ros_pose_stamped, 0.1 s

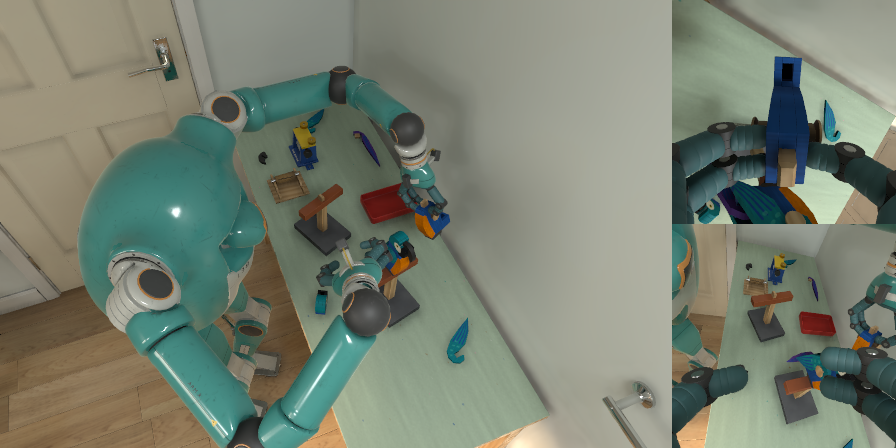R 398 -74 397, -21 79 -58, 84 45 30, 49, tips 0 -34 131, 12 33 132, -12 33 132. L 547 178 252, 30 -16 -94, 76 -56 33, 20, tips 0 20 129, 12 -17 130, -12 -17 131. Base. Camera 465 -626 1249, -10 59 -80, 99 16 -1
right_pose: {position: {x: 0.3977, y: -0.0743, z: 0.3971}, orientation: {x: -0.401, y: -0.793, z: -0.342, w: 0.306}}
right_gripper: {position: 0.0492}
right_thumb: {thumb_x: 0.0000, thumb_y: -0.0337, thumb_z: 0.1308}
right_index: {index_x: 0.0115, index_y: 0.0325, index_z: 0.1317}
right_middle: {middle_x: -0.0115, middle_y: 0.0326, middle_z: 0.1317}
left_pose: {position: {x: 0.5465, y: 0.1779, z: 0.2525}, orientation: {x: 0.877, y: 0.449, z: 0.099, w: 0.139}}
left_gripper: {position: 0.0202}
left_thumb: {thumb_x: 0.0000, thumb_y: 0.0203, thumb_z: 0.1291}
left_index: {index_x: 0.0115, index_y: -0.0170, index_z: 0.1301}
left_middle: {middle_x: -0.0115, middle_y: -0.0170, middle_z: 0.1307}
base: {forward: 0.0000, left: 0.0000, turn_left: 0.000}

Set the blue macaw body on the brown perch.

right_pose: {position: {x: 0.3974, y: -0.0744, z: 0.3973}, orientation: {x: -0.401, y: -0.793, z: -0.342, w: 0.305}}
right_gripper: {position: 0.0500}
right_thumb: {thumb_x: 0.0000, thumb_y: -0.0340, thumb_z: 0.1314}
right_index: {index_x: 0.0115, index_y: 0.0333, index_z: 0.1318}
right_middle: {middle_x: -0.0115, middle_y: 0.0333, middle_z: 0.1318}
left_pose: {position: {x: 0.5464, y: 0.1778, z: 0.2527}, orientation: {x: 0.877, y: 0.450, z: 0.099, w: 0.139}}
left_gripper: {position: 0.0056}
left_thumb: {thumb_x: 0.0000, thumb_y: 0.0069, thumb_z: 0.1227}
left_index: {index_x: 0.0115, index_y: -0.0069, index_z: 0.1250}
left_middle: {middle_x: -0.0115, middle_y: -0.0048, middle_z: 0.1253}
base: {forward: -0.0045, left: 0.0033, turn_left: 0.000}
